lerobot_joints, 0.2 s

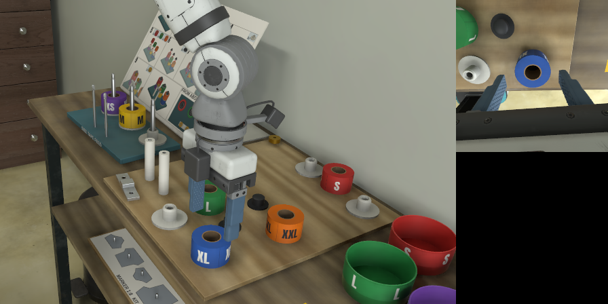R joints 55 46 96 0 38 -59, 389 -464 898, 0 0 -100, 8 -100 0, 75. Torso joints 571. Camera 41 -984 1319, 51 73 -45, 84 -54 7
{"j1.pos": 54.7, "j2.pos": 46.1, "j3.pos": 96.3, "j4.pos": 0.0, "j5.pos": 37.9, "j6.pos": -59.2, "grip.pos": 68, "t1.pos": 570.8}

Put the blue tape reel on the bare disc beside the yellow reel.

{"j1.pos": 54.8, "j2.pos": 47.9, "j3.pos": 96.1, "j4.pos": 0.0, "j5.pos": 36.3, "j6.pos": -59.3, "grip.pos": 68, "t1.pos": 570.8}
